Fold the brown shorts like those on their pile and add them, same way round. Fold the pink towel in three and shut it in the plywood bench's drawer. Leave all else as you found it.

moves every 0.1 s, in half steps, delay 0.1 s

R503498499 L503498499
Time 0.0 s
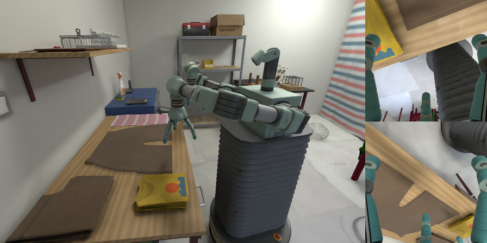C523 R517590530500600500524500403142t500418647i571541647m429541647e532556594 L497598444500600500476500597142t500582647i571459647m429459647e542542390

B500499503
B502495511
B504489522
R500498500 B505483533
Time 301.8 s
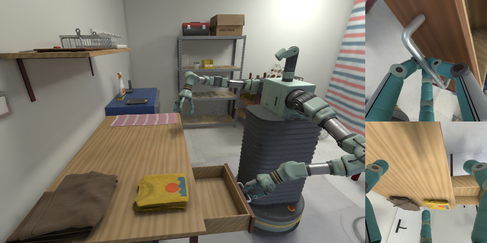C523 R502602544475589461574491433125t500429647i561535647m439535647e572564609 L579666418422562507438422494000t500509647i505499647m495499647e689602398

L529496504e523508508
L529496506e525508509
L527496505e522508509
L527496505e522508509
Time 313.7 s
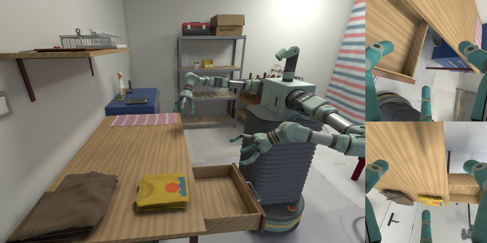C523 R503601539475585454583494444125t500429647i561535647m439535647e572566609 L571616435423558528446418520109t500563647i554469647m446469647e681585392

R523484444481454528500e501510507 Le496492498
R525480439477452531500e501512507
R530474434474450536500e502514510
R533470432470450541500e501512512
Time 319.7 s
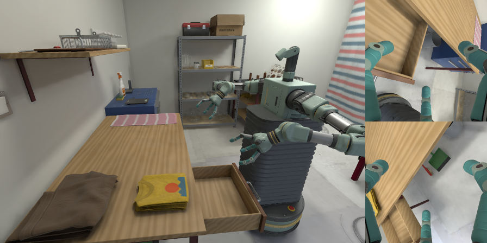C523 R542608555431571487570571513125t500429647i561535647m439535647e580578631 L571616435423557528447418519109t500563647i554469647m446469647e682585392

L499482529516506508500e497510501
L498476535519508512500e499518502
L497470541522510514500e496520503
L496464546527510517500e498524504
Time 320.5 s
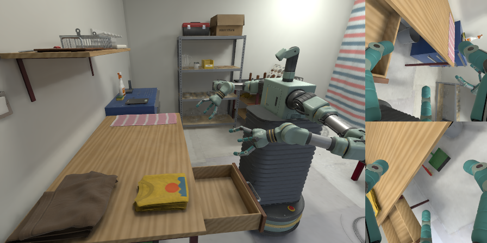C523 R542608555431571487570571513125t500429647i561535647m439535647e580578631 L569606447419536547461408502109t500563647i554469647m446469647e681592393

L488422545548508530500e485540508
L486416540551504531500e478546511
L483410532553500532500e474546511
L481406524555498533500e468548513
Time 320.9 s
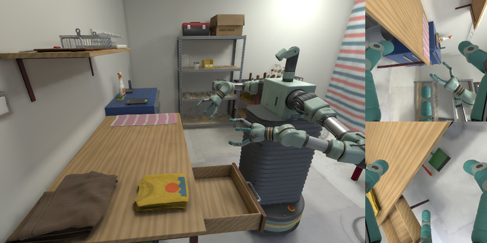C523 R542609555431571487570571513125t500429647i561535647m439535647e580578631 L566594454418510556475406479109t500563647i554469647m446469647e679598395

L478406516558494531500
L475408505559490529500
L469414495562486524500e449554521
L464424490560484518500e441552521
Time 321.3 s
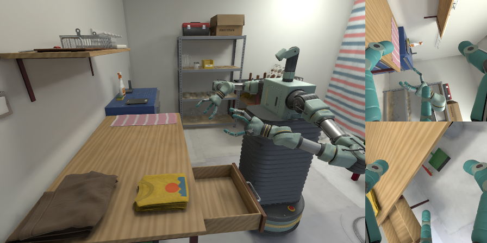C523 R542608555431571487570571513125t500429647i561535647m439535647e580578631 L562579456417479552491414450109t500563647i554469647m446469647e673605397

L457438487559482513500e433548524
L449454485556480505500e426544525
L443470488554480497500e422538524
L437486494549480488500e415530525
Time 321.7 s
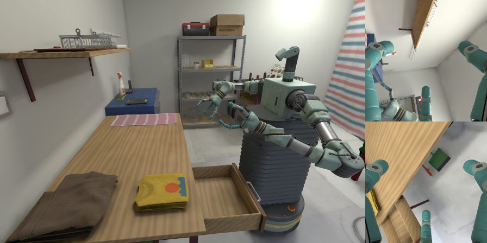C523 R542608555431571487570571513125t500429647i561535647m439535647e580578631 L555569453415460534502433426109t500563647i554469647m446469647e663611400

L434502506544480480500e410522525
L431518520535482471500e407514526
L431532536527486465500
L434544553518490457500
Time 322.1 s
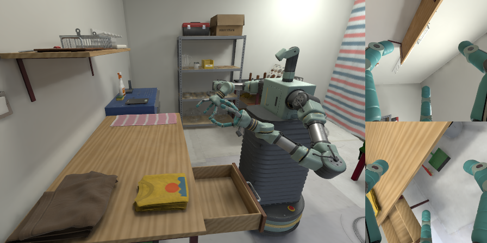C523 R542609555431571487570571513125t500429647i561535647m439535647e580578631 L544569453408463515505452412109t500563647i554469647m446469647e649614404

L441552569509494453500
R502498501 L450558582499500450500
L460562594489504447500
L470566600479508446500
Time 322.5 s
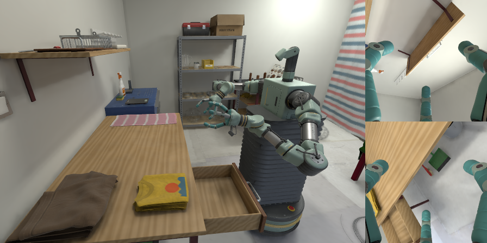C523 R542609555431571487570571513125t500429647i561535647m439535647e580578631 L535578463402485511497457410109t500563647i555468647m446469647e635612409

L483566602470510446500
L497564600462514448500e411448532
L508562597456516450500e416444531
L519558589452520454500e422440532
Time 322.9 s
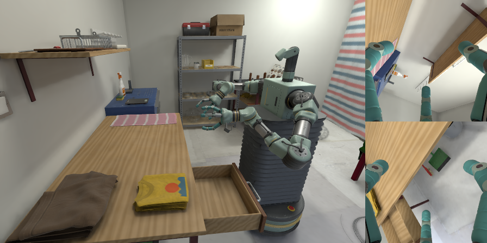C523 R542609555431571487570571513125t500429647i561535647m439535647e580578631 L531590479402515516479447418109t500563647i555468647m446469647e621606414

L525554577448520457500e429438533
L532550564444522460500e436440532
L536544553443522463500e440438532
L539538543442522468500e447438529
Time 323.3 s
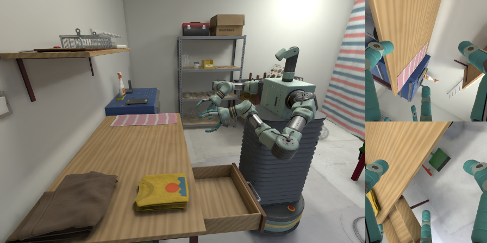C523 R542608555431571487570571513125t500429647i561535647m439535647e580578631 L535599491411541518457434438109t500563647i555468647m446469647e610597419

L540530532443522470500
L538524522446522474500
L536520514449520478500
L532516508454518480500
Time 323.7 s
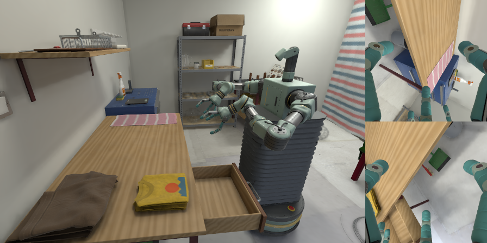C523 R542609555431571487570571513125t500429647i561535647m439535647e580578631 L541605495420559512441427466109t500563647i555468647m446469647e604587423

L529510504456516484500
L525506500462514487500
L522504498468512488500
L519502499473510491500
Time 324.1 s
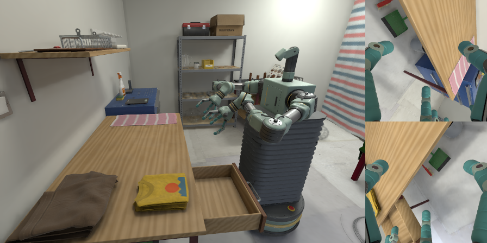C523 R542609555431571487570571513125t500429647i561535647m439535647e580578631 L545608496426567504433427488109t500563647i555468647m446469647e600581426

L514500498480508492500
L510498498487506495500
hold
hold
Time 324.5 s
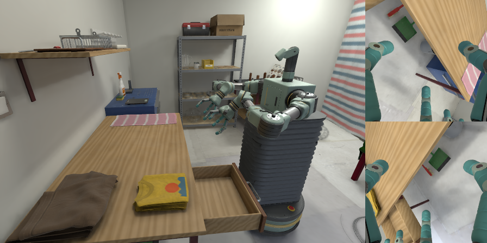C523 R542609555431571487570571513125t500429647i561535647m439535647e580578631 L547608495429571500429429499109t500563647i555468647m446469647e599578427

hold
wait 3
L504498497
hold
hold
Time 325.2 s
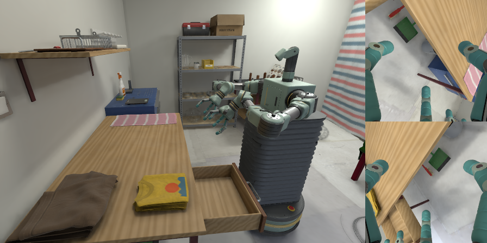C523 R542609555431571487570571513125t500429647i561535647m439535647e580578631 L547608495429571500429429500109t500563647i555468647m446469647e599578427

hold
hold
B500499500
B502494500
B505485500
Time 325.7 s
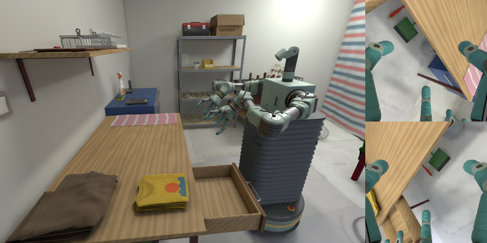C523 R542609555431571487570571513125t500429647i561535647m439535647e579578632 L548609495429571500429429499109t500563647i555468647m446469647e599578427

B508476500
B511467500
B514458499
L502496505 B516451499
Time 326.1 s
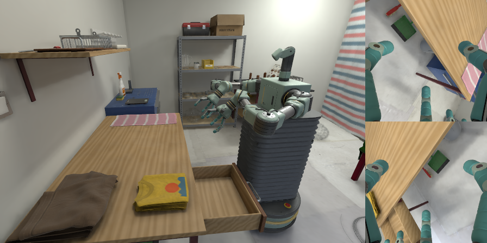C523 R537608566431571487570571513125t500429647i561535647m439535647e574578645 L543609506429571500429429499109t500563647i555468647m446469647e593578440

B518445499
B520440500
B521437500
B521435499
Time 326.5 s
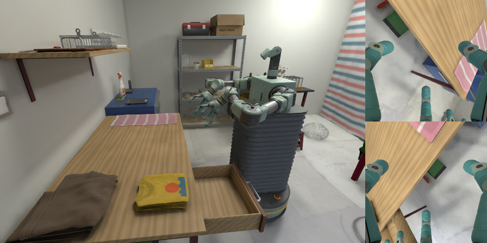C523 R527608589431571487570571513125t500429647i561535647m439535647e564578669 L533608529429571500429429500109t500563647i555468647m446469647e582578464

B521434499
B522434499
B521435499
B520439499
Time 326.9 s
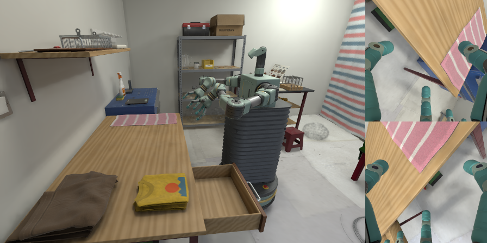C523 R515609617430571488570571512125t500429647i561535647m439535647e552578696 L521608557429571500429429500109t500563647i555468647m446469647e570578492

B519444499
B517449499
L503498495500500500500 B514456500
B512464500
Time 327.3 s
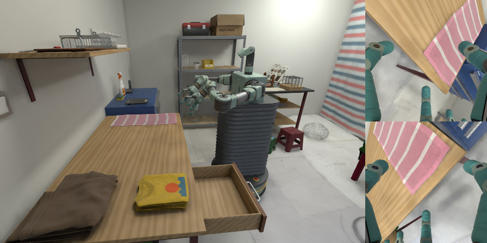C523 R505609640431571488570571512125t500429647i561535647m439535647e543578718 L511609580429571500429429500109t500563647i555468647m446469647e561578513

B509473500
B506482500
B503491500
hold
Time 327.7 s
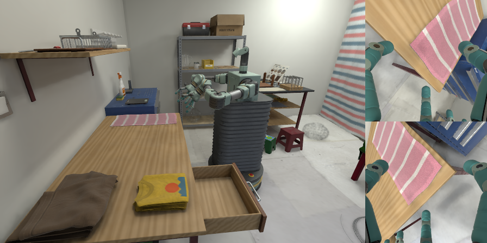C523 R501609650431571487570571512125t500429647i561535647m439535647e539578726 L506608590429571500429429500109t500563647i555468647m446469647e558578521

hold
hold
hold
hold
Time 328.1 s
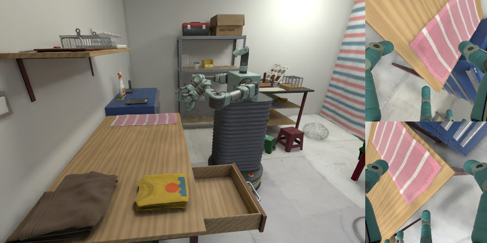C523 R501608650430571488570571512125t500429647i561535647m439535647e540578726 L506608590429571500429429500109t500563647i555468647m446469647e557578521

R505522496499500506500t500502500i499499500m501499500 L506522505499500506500
R509546487498500512500t500503500i498499500m502499500 L511548508501500512500t500499500i499501500m500501500
R513570480498498517500t500507501i494497501m506497501 L514570512500500518500
R514580478496498521500t500503500i498499500m502499500 L513580514501500521500t500499500i498501500m501501500
